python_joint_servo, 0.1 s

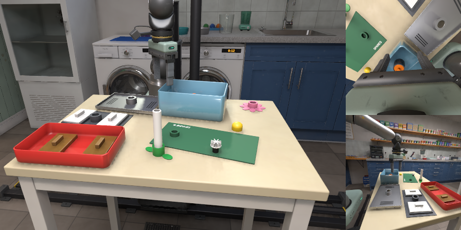R joints -51 4 -42 108 3 69 59, 440 77 128, 0 0 -100, -78 -62 0, 77. Torso joints 320. Camera 1230 224 360, -90 -13 -41, -14 99 -1
arm.servo_j([-0.894, 0.075, -0.738, 1.888, 0.051, 1.200, 1.036])
arm.gripper.move(0.077)
torso.move(0.320)

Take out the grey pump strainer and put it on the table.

arm.servo_j([-0.972, 0.046, -0.678, 1.897, 0.032, 1.208, 1.332])
